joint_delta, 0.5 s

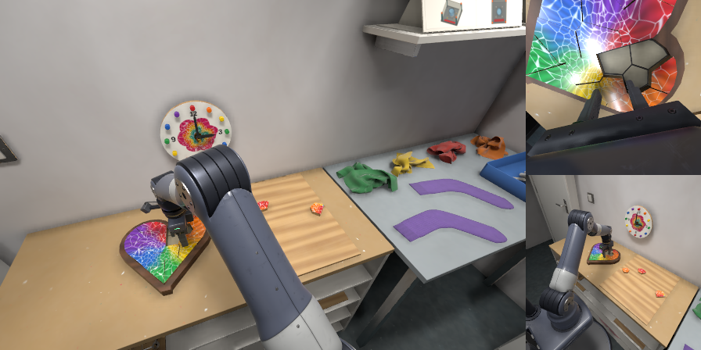R joints -22 53 66 0 61 -66, 570 209 54, 0 0 -100, 100 -4 0, 48. Torso joints 472. Base. Camera 22 126 709, 73 -26 -63, -34 -94 0

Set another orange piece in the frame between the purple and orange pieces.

R583449566499485487520 B500500500
